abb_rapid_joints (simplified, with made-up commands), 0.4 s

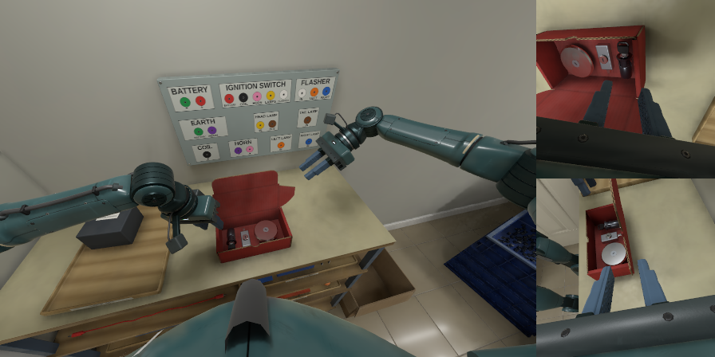R joints 85 45 -91 75 137 -72 -81, 524 -151 209, -13 75 -64, 99 17 0, 31. L joints 69 50 -78 125 67 -76 65, 407 121 138, 23 -25 -94, 18 96 -21, 34. Torso joints 477. Base. Camera 113 -6 552, 75 -6 -66, -7 -100 0
T_ROB_R: MoveAbsJ [84.8,45.5,-90.8,74.6,137.1,-71.6,-81.1], v10, fine, tool0;
T_ROB_R: g_MoveTo 31.4;
T_ROB_L: MoveAbsJ [68.6,49.8,-78.0,124.6,67.3,-76.1,64.9], v10, fine, tool0;
T_ROB_L: g_MoveTo 34.4;
Set_torso [477.0];
Set_base [0.0,0.0,0.0];

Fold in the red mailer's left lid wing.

T_ROB_R: MoveAbsJ [84.1,44.8,-90.8,75.0,136.6,-70.4,-80.8], v30, fine, tool0;
T_ROB_L: MoveAbsJ [65.9,61.5,-74.8,124.3,76.9,-63.5,37.3], v150, fine, tool0;
